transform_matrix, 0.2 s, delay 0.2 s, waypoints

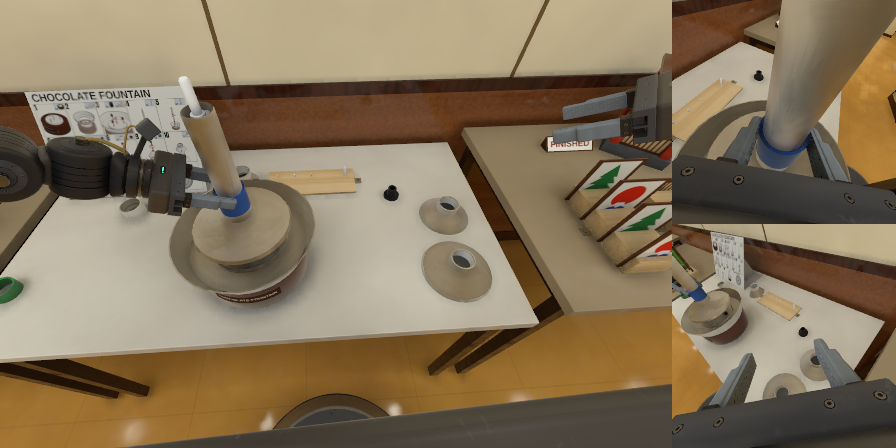R 492 -409 390, 54 61 -58, 75 -66 0, 73. L 522 160 262, 18 -86 -48, -98 -21 1, 55. Base. Camera 126 -7 641, 62 -6 -78, -9 -100 0
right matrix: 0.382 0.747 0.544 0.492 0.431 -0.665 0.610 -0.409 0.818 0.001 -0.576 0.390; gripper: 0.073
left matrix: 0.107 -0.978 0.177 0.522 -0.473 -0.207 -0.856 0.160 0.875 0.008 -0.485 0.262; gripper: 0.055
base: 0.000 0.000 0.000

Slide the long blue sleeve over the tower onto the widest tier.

right matrix: 0.382 0.747 0.544 0.492 0.431 -0.665 0.611 -0.409 0.818 0.001 -0.576 0.389
left matrix: 0.101 -0.977 0.189 0.522 -0.473 -0.214 -0.855 0.160 0.875 -0.003 -0.484 0.261; gripper: 0.073
base: 0.000 0.000 0.001
